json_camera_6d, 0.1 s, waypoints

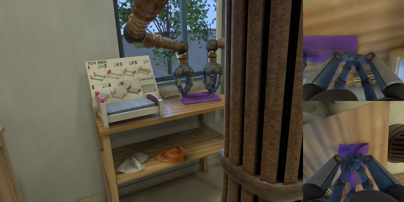R 402 -76 1365, 7 96 26, -62 25 -75, 3, tips 0 -10 179, 11 0 180, 0 13 180, -13 0 180. L 214 -62 1350, 8 96 26, -62 25 -74, 0, tips 0 11 178, 10 2 176, 2 -8 179, -9 -1 179. Base. Camera 1144, -8 -96 -26
{"right": {"position": [0.402, -0.076, 1.365], "rotation": [0.785, 0.107, -0.610, -0.615, 0.248, -0.748], "gripper": 0.003, "thumb": [0.000, -0.010, 0.179], "index": [0.011, 0.000, 0.180], "middle": [0.000, 0.013, 0.180], "ring": [-0.013, 0.000, 0.180]}, "left": {"position": [0.214, -0.062, 1.350], "rotation": [0.779, 0.099, -0.619, -0.621, 0.255, -0.741], "gripper": 0.000, "thumb": [0.000, 0.011, 0.178], "index": [0.010, 0.002, 0.176], "middle": [0.002, -0.008, 0.179], "ring": [-0.009, -0.001, 0.179]}, "base": [0.000, 0.000, 0.000]}

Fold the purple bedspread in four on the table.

{"right": {"position": [0.402, -0.067, 1.375], "rotation": [0.777, 0.108, -0.621, -0.625, 0.255, -0.738], "gripper": 0.000, "thumb": [0.000, 0.010, 0.166], "index": [-0.021, 0.000, 0.157], "middle": [0.000, -0.018, 0.158], "ring": [0.020, 0.000, 0.158]}, "left": {"position": [0.214, -0.051, 1.368], "rotation": [0.780, 0.101, -0.618, -0.620, 0.262, -0.739], "gripper": 0.000, "thumb": [0.000, -0.007, 0.166], "index": [-0.014, 0.000, 0.160], "middle": [0.000, 0.021, 0.158], "ring": [0.020, 0.000, 0.158]}, "base": [0.000, 0.000, 0.000]}
